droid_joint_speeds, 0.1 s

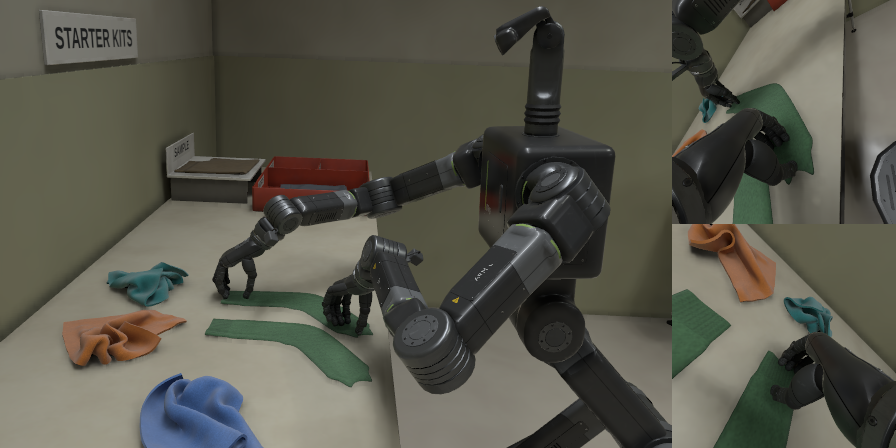R joints 60 30 -64 78 35 -63 46, 625 -166 16, 2 0 -100, 100 3 2, 32, tips 15 23 124, 21 70 126, 4 70 126, -13 71 122, -28 73 109. L joints 52 30 -76 120 37 -65 30, 352 -25 16, 2 -2 -100, -56 83 -3, 32, tips 15 -23 124, 21 -71 125, 4 -71 125, -13 -71 121, -28 -72 109. Torso joints 281. Base. Camera 408 1170 602, -1 -96 -29, -100 0 4

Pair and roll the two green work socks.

[-0.03, 0.04, 0.00, 0.08, -0.02, -0.02, 0.04, 0.76, -0.002, 0.018, 0.000, 0.000, -0.017, 0.000, 0.000, -0.019, 0.000, 0.000, -0.016, 0.000, 0.000, -0.016, 0.000, 0.00, -0.06, -0.01, -0.06, -0.01, 0.00, 0.00, 0.74, 0.000, -0.012, 0.000, 0.000, 0.019, 0.000, 0.000, 0.020, 0.000, 0.000, 0.021, 0.000, 0.000, 0.015, 0.000, 0.000, 0.000, 0.000, 0.00]
